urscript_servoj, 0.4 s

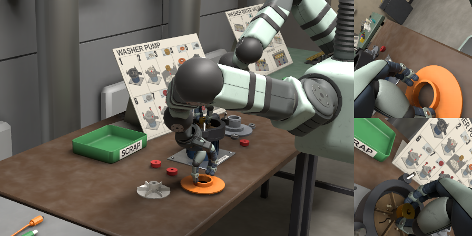R joints 143 -14 60 110 66 -14 51, 430 10 118, 1 -1 -100, 89 -46 1, 23, tips 13 21 105, 20 56 106, 5 57 106, -8 34 55. L joints 137 63 31 132 33 -24 -117, 327 187 34, -1 0 -100, 9 100 0, 50, tips 13 -7 104, 20 -69 105, 5 -70 105, -8 -35 48. Torso joints 658. Base. Camera -331 1405 643, 49 -81 -32, -85 -53 3
servoj([2.4948, -0.2480, 1.0405, 1.9284, 1.1457, -0.2369, 0.8977]) # right
rq_move(183) # right
set_thumb([0.013, 0.021, 0.105]) # right
set_index([0.020, 0.056, 0.106]) # right
set_middle([0.005, 0.057, 0.106]) # right
set_ring([-0.008, 0.034, 0.055]) # right
servoj([2.3890, 1.0914, 0.5339, 2.3055, 0.5701, -0.4204, -2.0365]) # left
rq_move(97) # left
set_thumb([0.013, -0.007, 0.104]) # left
set_index([0.020, -0.069, 0.105]) # left
set_middle([0.005, -0.070, 0.105]) # left
set_ring([-0.008, -0.035, 0.048]) # left
set_torso([0.658])
set_base([0.000, 0.000, 0.0000])

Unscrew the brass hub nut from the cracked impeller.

servoj([2.4993, 0.0997, 0.9241, 2.1690, 0.6944, 0.1281, 0.0643]) # right
rq_move(242) # right
set_thumb([0.014, 0.040, 0.098]) # right
set_index([0.019, 0.047, 0.103]) # right
set_middle([0.005, 0.046, 0.102]) # right
set_ring([-0.008, 0.034, 0.052]) # right
servoj([2.6214, 1.1685, 0.5462, 2.2235, 0.7128, -0.5741, -1.9027]) # left
rq_move(112) # left
set_thumb([0.013, -0.008, 0.104]) # left
set_index([0.020, -0.061, 0.105]) # left
set_middle([0.005, -0.071, 0.105]) # left
set_ring([-0.008, -0.034, 0.055]) # left
set_torso([0.659])
set_base([0.000, 0.000, 0.0001])
